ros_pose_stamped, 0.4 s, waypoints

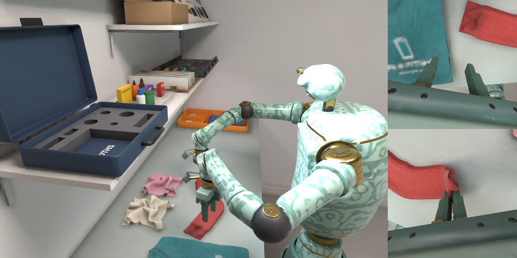R 549 -101 875, -9 12 -99, 64 -75 -15, 5. L 463 246 961, -1 -1 -100, -32 -95 1, 51. Base. Camera 348 1017 1606, 20 -90 -38, -98 -22 0
right_pose: {position: {x: 0.5487, y: -0.1006, z: 0.8748}, orientation: {x: -0.936, y: -0.345, z: 0.019, w: 0.073}}
right_gripper: {position: 0.0053}
left_pose: {position: {x: 0.4627, y: 0.2465, z: 0.9606}, orientation: {x: 0.987, y: -0.160, z: -0.003, w: 0.004}}
left_gripper: {position: 0.0512}
base: {forward: 0.0000, left: 0.0000, turn_left: 0.000}

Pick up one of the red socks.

right_pose: {position: {x: 0.5304, y: -0.0807, z: 0.9090}, orientation: {x: -0.921, y: -0.385, z: 0.014, w: 0.056}}
right_gripper: {position: 0.0042}
left_pose: {position: {x: 0.4627, y: 0.2465, z: 0.9605}, orientation: {x: 0.987, y: -0.160, z: -0.003, w: 0.004}}
